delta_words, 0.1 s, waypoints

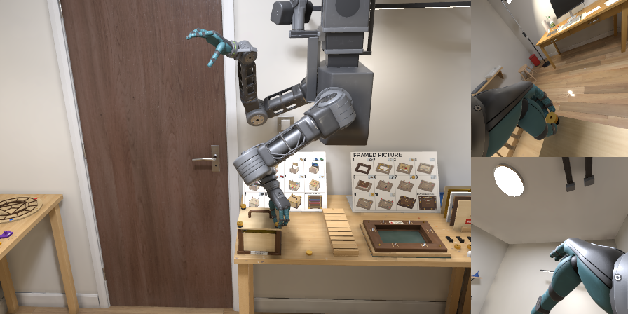R -125 158 1530, -61 34 -71, -48 -88 -1, 96, tips 15 -12 123, 21 106 124, 4 106 125, -13 107 122. L 149 843 1495, -1 100 1, -57 -1 82, 20, tips 14 -30 124, 24 -66 126, 6 -65 125, -10 -43 56. Base. Camera 992, -1 35 94, 100 3 0

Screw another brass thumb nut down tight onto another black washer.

R up 1 tipaway 0t500500500 L near 2 tipaway 1 ccw 51 open 5t500503500i500498500m500498500r500500500 B500500500
